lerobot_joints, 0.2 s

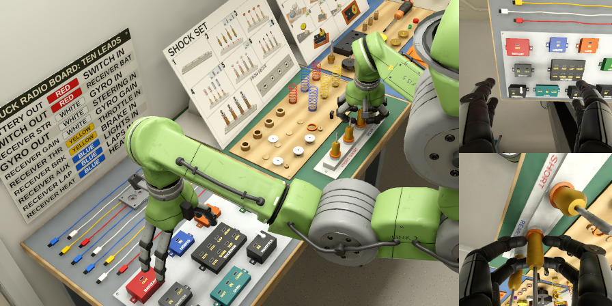R joints 11 -26 40 91 130 115 100, 415 -315 34, 14 -24 -96, 87 49 0, 22, tips 18 -19 131, 18 18 131, -18 14 130, -18 -14 130. L joints 16 -19 78 52 123 145 -164, 472 311 152, 0 0 -100, 0 -100 0, 126, tips 18 74 147, 18 -74 147, -18 -74 147, -18 74 147. Torso joints 810. Base. Camera 3 664 910, 49 -54 -69, -79 -61 -8
{"right_j1.pos": 10.9, "right_j2.pos": -26.3, "right_j3.pos": 40.1, "right_j4.pos": 90.7, "right_j5.pos": 129.7, "right_j6.pos": 115.1, "right_j7.pos": 99.5, "right_grip.pos": 17, "right_thumb_x.pos": 18.5, "right_thumb_y.pos": -19.4, "right_thumb_z.pos": 131.0, "right_index_x.pos": 18.4, "right_index_y.pos": 18.3, "right_index_z.pos": 131.0, "right_middle_x.pos": -18.4, "right_middle_y.pos": 13.8, "right_middle_z.pos": 130.0, "right_ring_x.pos": -18.4, "right_ring_y.pos": -13.9, "right_ring_z.pos": 129.8, "left_j1.pos": 16.2, "left_j2.pos": -18.9, "left_j3.pos": 78.3, "left_j4.pos": 51.8, "left_j5.pos": 122.6, "left_j6.pos": 144.7, "left_j7.pos": -163.7, "left_grip.pos": 100, "left_thumb_x.pos": 18.4, "left_thumb_y.pos": 74.0, "left_thumb_z.pos": 146.6, "left_index_x.pos": 18.4, "left_index_y.pos": -74.1, "left_index_z.pos": 146.5, "left_middle_x.pos": -18.4, "left_middle_y.pos": -74.1, "left_middle_z.pos": 146.5, "left_ring_x.pos": -18.4, "left_ring_y.pos": 74.1, "left_ring_z.pos": 146.5, "t1.pos": 809.8, "forward.pos": 0.0, "left.pos": 0.0, "turn_left.pos": 0.0}

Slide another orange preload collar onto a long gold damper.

{"right_j1.pos": 10.9, "right_j2.pos": -26.2, "right_j3.pos": 40.1, "right_j4.pos": 90.7, "right_j5.pos": 129.7, "right_j6.pos": 115.1, "right_j7.pos": 99.5, "right_grip.pos": 18, "right_thumb_x.pos": 18.5, "right_thumb_y.pos": -20.4, "right_thumb_z.pos": 131.0, "right_index_x.pos": 18.4, "right_index_y.pos": 18.8, "right_index_z.pos": 130.5, "right_middle_x.pos": -18.4, "right_middle_y.pos": 15.4, "right_middle_z.pos": 130.0, "right_ring_x.pos": -18.4, "right_ring_y.pos": -14.0, "right_ring_z.pos": 129.7, "left_j1.pos": 16.2, "left_j2.pos": -18.8, "left_j3.pos": 78.3, "left_j4.pos": 51.8, "left_j5.pos": 122.6, "left_j6.pos": 144.7, "left_j7.pos": -163.7, "left_grip.pos": 100, "left_thumb_x.pos": 18.4, "left_thumb_y.pos": 74.0, "left_thumb_z.pos": 146.6, "left_index_x.pos": 18.4, "left_index_y.pos": -74.1, "left_index_z.pos": 146.5, "left_middle_x.pos": -18.4, "left_middle_y.pos": -74.1, "left_middle_z.pos": 146.5, "left_ring_x.pos": -18.4, "left_ring_y.pos": 74.1, "left_ring_z.pos": 146.5, "t1.pos": 809.8, "forward.pos": 0.1, "left.pos": 0.1, "turn_left.pos": 0.0}
